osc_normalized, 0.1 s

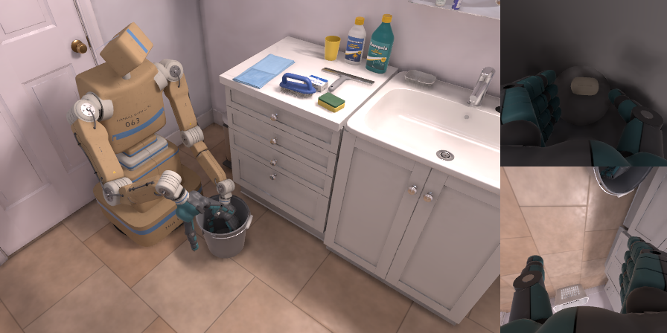R 750 -180 581, 32 28 -90, -6 96 28, 156, tips 0 -96 181, 43 93 184, 14 93 184, -14 93 184, -43 93 184. L 544 63 126, 13 -36 -92, -93 -36 1, 99, tips 0 64 180, 43 -62 183, 14 -62 183, -14 -62 183, -43 -62 183. Camera 1474 -736 1710, -49 55 -68, 77 64 -3

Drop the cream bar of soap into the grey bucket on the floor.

[0.000, 0.000, 0.000, 0.000, 0.000, 0.000, -1.00, 0.000, 0.000, 0.000, 0.000, 0.000, 0.000, 0.000, 0.000, 0.000, 0.000, 0.000, 0.000, 0.000, 0.000, 0.000, -0.008, 0.029, 0.140, 0.000, 0.000, 0.000, -0.37, 0.000, 0.000, 0.000, 0.000, 0.000, 0.000, 0.000, 0.000, 0.000, 0.000, 0.000, 0.000, 0.000, 0.000, 0.000]
